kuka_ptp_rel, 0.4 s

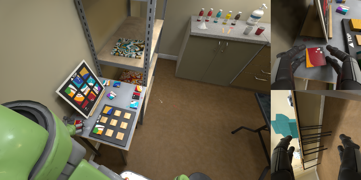R joints 0 -31 43 22 119 128 125, -14 -261 740, -90 -26 -36, 35 10 -93, 126, tips 18 -74 147, 18 74 147, -18 74 147, -18 -74 147. L joints 82 -41 59 64 70 -84 32, 296 505 877, 71 14 -69, 19 -98 0, 55, tips 18 36 147, 18 -36 147, -18 -36 146, -18 36 147. Torso joints 817. Base. Head 20 51. Camera 102 27 1658, 59 22 -78, 35 -94 0

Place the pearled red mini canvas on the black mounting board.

L: PTP_REL {A1 -0.03, A2 -0.37, A3 0.49, A4 0.40, A5 0.03, A6 -0.42, A7 0.58}
L: GRIP(30.0)
L: SET_thumb({thumb_x 0.0, thumb_y -1.9, thumb_z -0.6})
L: SET_index({index_x 0.0, index_y 1.2, index_z -0.4})
L: SET_middle({middle_x 0.0, middle_y 2.1, middle_z 0.8})
L: SET_ring({ring_x 0.0, ring_y -1.9, ring_z 0.7})
